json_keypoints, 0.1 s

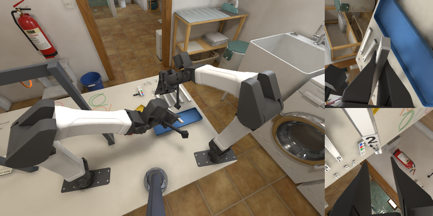R 382 -74 152, 40 70 -60, -41 72 56, 36. L 236 -146 122, 54 -64 -55, -29 47 -83, 9. Camera -86 -13 638, 60 -10 -79, -17 -99 0
{"right": {"points": [333.7, -157.2, 223.5, 393.1, -93.8, 136.2, 370.4, -53.7, 167.6]}, "left": {"points": [170.9, -69.6, 188.0, 231.8, -139.2, 110.1, 240.1, -153.0, 134.3]}}

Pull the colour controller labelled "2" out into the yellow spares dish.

{"right": {"points": [337.7, -150.6, 217.4, 397.2, -87.3, 130.0, 374.5, -47.3, 161.4]}, "left": {"points": [170.9, -69.8, 188.1, 233.1, -141.5, 114.0, 238.8, -150.9, 130.7]}}
